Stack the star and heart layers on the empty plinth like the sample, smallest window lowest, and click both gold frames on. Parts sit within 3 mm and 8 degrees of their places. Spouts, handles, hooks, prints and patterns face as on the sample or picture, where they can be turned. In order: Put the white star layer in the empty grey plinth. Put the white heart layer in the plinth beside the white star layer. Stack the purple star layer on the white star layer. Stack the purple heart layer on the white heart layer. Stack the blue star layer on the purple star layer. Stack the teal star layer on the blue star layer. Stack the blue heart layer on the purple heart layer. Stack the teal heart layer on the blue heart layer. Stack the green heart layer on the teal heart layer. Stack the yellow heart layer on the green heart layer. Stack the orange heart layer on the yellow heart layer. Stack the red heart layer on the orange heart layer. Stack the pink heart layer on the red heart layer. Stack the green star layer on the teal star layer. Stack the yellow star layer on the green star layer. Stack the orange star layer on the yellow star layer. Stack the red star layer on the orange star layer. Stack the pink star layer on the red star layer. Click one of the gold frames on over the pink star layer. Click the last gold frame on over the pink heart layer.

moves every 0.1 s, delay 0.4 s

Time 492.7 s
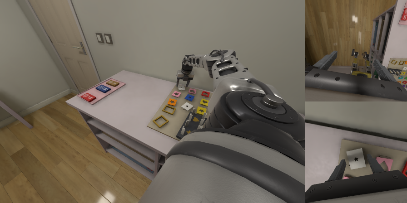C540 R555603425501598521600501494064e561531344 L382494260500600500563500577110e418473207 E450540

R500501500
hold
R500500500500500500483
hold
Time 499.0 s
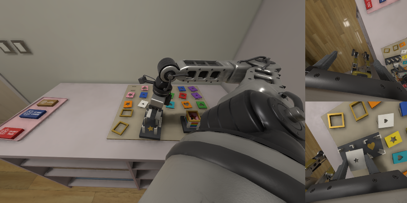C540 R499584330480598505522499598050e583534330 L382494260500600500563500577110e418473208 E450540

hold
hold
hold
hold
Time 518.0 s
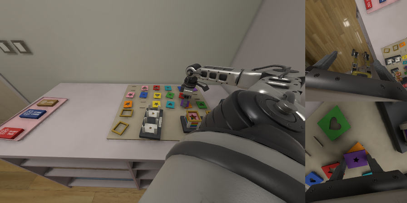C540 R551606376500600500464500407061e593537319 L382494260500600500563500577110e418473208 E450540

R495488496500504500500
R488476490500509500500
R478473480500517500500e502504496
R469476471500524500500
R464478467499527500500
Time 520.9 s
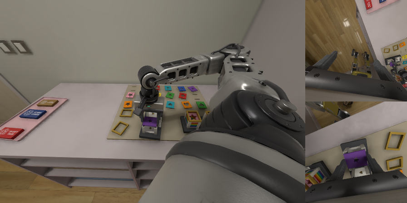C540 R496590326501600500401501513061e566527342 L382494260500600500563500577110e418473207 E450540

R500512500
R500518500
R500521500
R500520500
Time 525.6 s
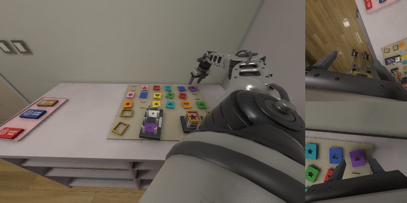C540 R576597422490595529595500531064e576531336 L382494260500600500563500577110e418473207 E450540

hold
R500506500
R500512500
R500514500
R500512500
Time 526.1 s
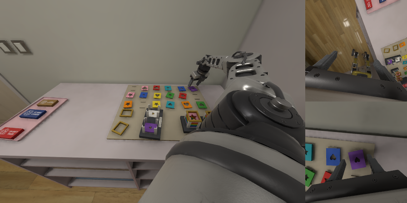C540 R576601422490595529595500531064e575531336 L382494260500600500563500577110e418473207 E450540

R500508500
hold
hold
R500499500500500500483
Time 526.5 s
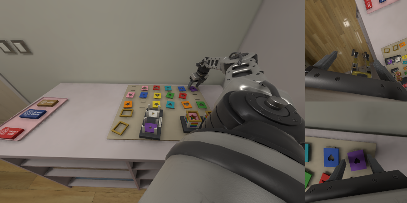C540 R576604422490595529595500531064e574532337 L382494260500600500563500577110e418473207 E450540

hold
hold
hold
hold
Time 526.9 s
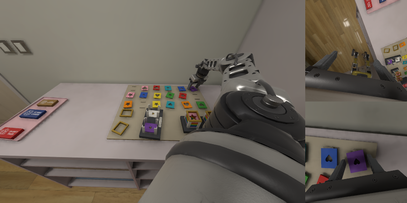C540 R576607423490595529595500531064e573532338 L382494260500600500563500577110e418473207 E450540

hold
R494489495500490500500
R486479488500478500500
R476479479500464500500
R468485471500453500500
R464489468500447500500
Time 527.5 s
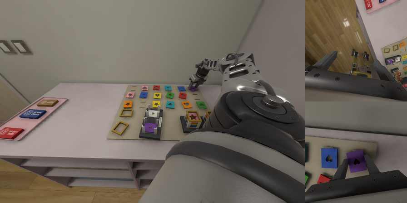C540 R576606423490595529595500531050e573532338 L382494260500600500563500577110e418473207 E450540

R464490466500446500500
R464491465499447500500
R465491465499447500500
R466491466499446500500
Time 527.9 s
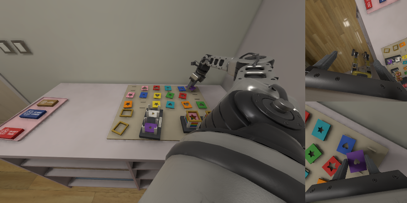C540 R567599414478595522570500572050e582532332 L382494260500600500563500577110e418473208 E450540

R467491466499446500500
R468491466499447501500
R468491467499447501500
R469491468500446500500
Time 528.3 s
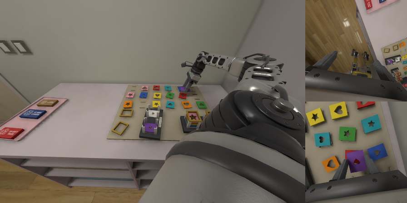C540 R552594400470595500498500600050e584532330 L382494260500600500563500577110e418473208 E450540

R470491468500446500500
R471491468499447500500
R470490470499447500500
R470491471500447500500
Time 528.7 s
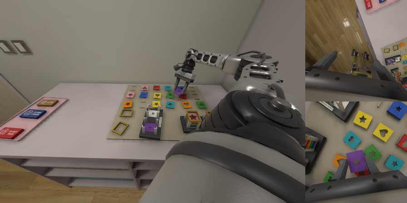C540 R538591385479595478428500569050e581531332 L382494260500600500563500577110e418473208 E450540

R470493471500447500500e482493511
R470495471499447500500e479491512 Le500500500
R469497472499447500500
R469498474499447500500
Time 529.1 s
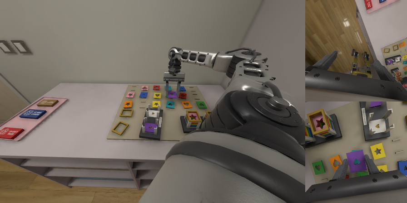C540 R525587372501595469400500497050e575530337 L382494260500600500563500577110e418473208 E450540

R469501474499450500500
R475508479499461501500
R482514486500475501500
R491513493500488500500
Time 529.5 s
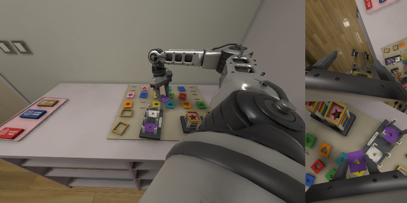C540 R513584359523595480432501427050e566527342 L382494260500600500563500577110e418473208 E450540

R497509497
hold
hold
hold
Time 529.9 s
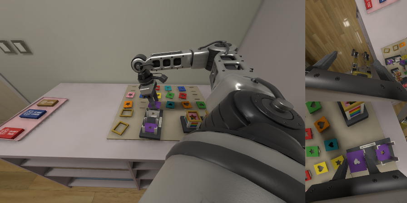C540 R502587350531595495483501401050e557526345 L382494260500600500563500577110e418473208 E450540

R500502501
R500505501
R500506500
R500507500
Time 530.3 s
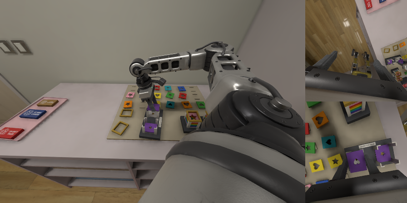C540 R501589349531595496487501401050e555526346 L382494260500600500563500577110e418473208 E450540

R500512500e497500501
R500518500e496501501
R500521500e498503501
R500520500e497505501
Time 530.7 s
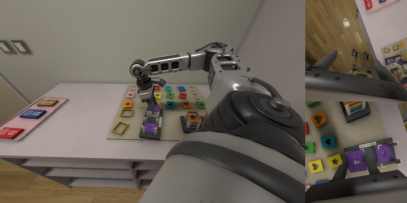C540 R501591350531595496486501401050e555527346 L382494260500600500563500577110e418473207 E450540

R500514500e498503501
R500507500
hold
hold
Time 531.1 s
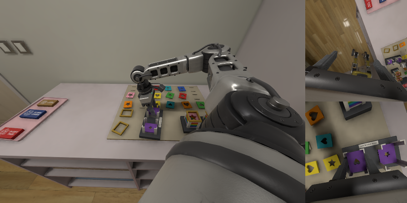C540 R501598350531595496486501401050e554528346 L382494260500600500563500577110e418473207 E450540

hold
R500501500500500500515
hold
hold
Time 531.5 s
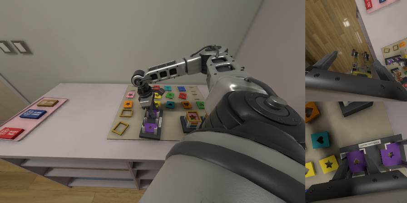C540 R501602350531595496486500401050e553529347 L382495260500600500563500577110e418473207 E450540

hold
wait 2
R500485500
R500469501500498501500
R497459509500490502500
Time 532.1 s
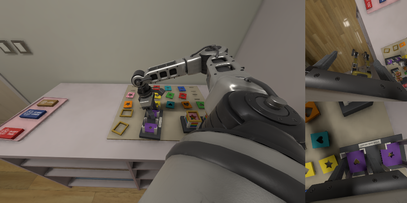C540 R501602350531595496486501401065e553529347 L382494260500600500563500577110e418473207 E450540

R493460519500480504500
R487475535499468506500
R483494548498460507500
R480506553497456508500e490499503
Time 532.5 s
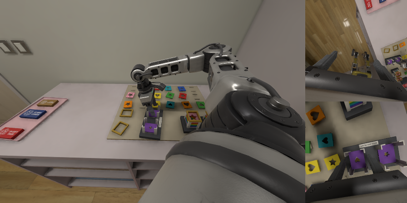C540 R501594350530595497489500401065e555527346 L382494260500600500563500577110e418473207 E450540

R480511552496455508500e489499503
R480515551495455508500
R481519549494455507500
R482521546493456505500
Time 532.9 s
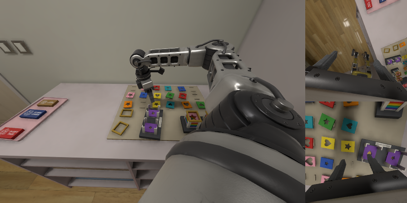C540 R495585366520598507537499407065e555525346 L382494260500600500563500577110e418473207 E450540

R484521542493459504500
R487522533495469503500
R492522522497481502500
R496516511499491501500
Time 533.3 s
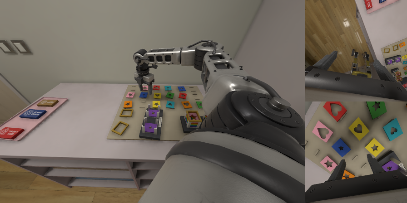C540 R487592387505600506586499449065e548526348 L382494260500600500563500577110e418473207 E450540

R498508504500496500500
hold
R500501500
hold
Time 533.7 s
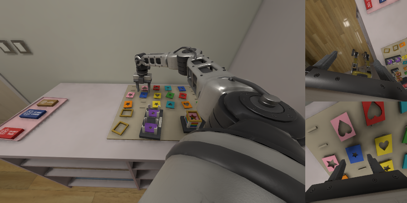C540 R482600399500600500599500485065e533531349 L382494260500600500563500577110e418473207 E450540

hold
R500506500500501500500
R500512500
R500514500
R499512500
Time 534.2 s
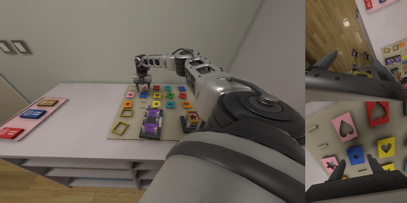C540 R482601400500600500599500487065e532532349 L382494260500600500563500577110e418473207 E450540

R499507500
R500503500
hold
R500500500500500500482
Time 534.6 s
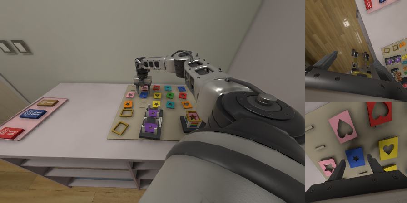C540 R482605400500600500599500486065e531534349 L382494260500600500563500577110e418473207 E450540

hold
hold
hold
hold
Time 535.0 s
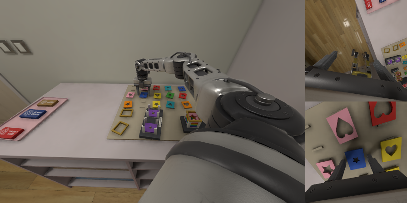C540 R482607400500600500599500487065e530535349 L382494260500600500563500577110e418473208 E450540

hold
R502486493500505500500
R503473485500512500500
R506468472500521500500
R508471460500528500500
R509472453500531500500e538484494
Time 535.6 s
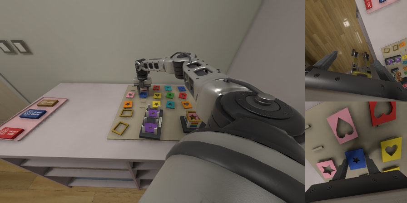C540 R482607399500600500599500486050e530535349 L382494260500600500563500577110e418473207 E450540

R509473451499532500500
R509478449499532500500
R510484448499532500500
R510491446499532500500
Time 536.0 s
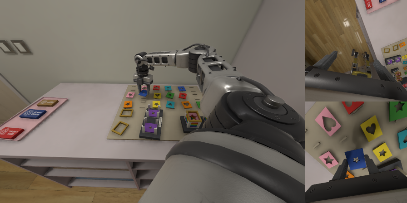C540 R485594386500600501589501455050e543529348 L382494260500600500563500577110e418473207 E450540

R510496445499532500500
R510499445499532500500
R510500445499532500500
R510501444499532500500
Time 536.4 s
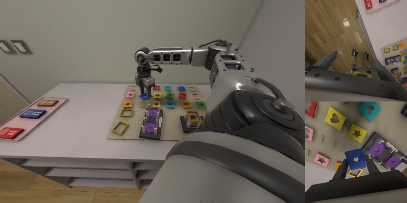C540 R489585365499600501559501419050e557525345 L382494260500600500563500577110e418473208 E450540

R510502446499531499500
R508509458499524499500
R505515473499515500500
R502515487
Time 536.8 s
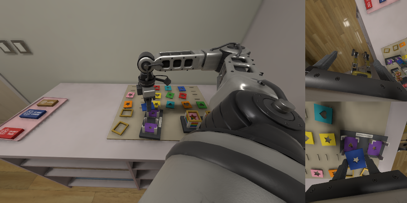C540 R493585341499600501517501401050e565527342 L382494260500600500563500577110e418473208 E450540

R501509496499502500500
R500504499
hold
hold
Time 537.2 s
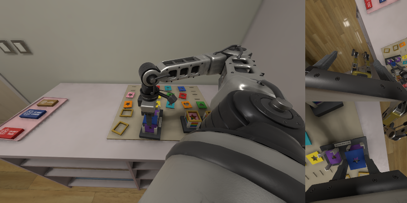C540 R497589326500600500487500401050e567528341 L382494260500600500563500577110e418473208 E450540

hold
R499502500
R498505500
R499506501
R500507501
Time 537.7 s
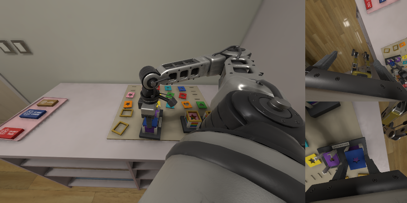C540 R497590325500600500486500401050e567528341 L382494260500600500563500577110e418473208 E450540

R500511500
R500516500
R500518500
R500517500e496501503
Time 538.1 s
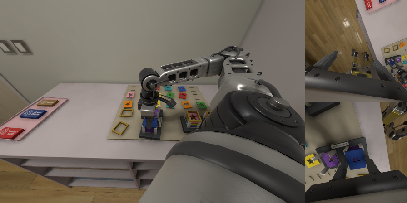C540 R496592326500600500486500401050e566529342 L382494260500600500563500577110e418473208 E450540

R500512500e496499503
R500506500
R500502500
hold
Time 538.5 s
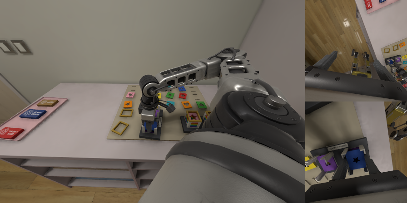C540 R496599326500600500486500401050e566530342 L382494260500600500563500577110e418473208 E450540

hold
R500500500500500500515
hold
hold
hold
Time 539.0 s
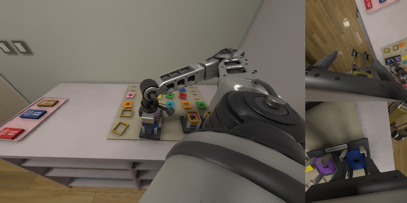C540 R496602326500600500486500401050e565530342 L382495260500600500563500577110e418473207 E450540

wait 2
R500485500
R500470502500499500500
R503461509500493499500
R508462520500487498500
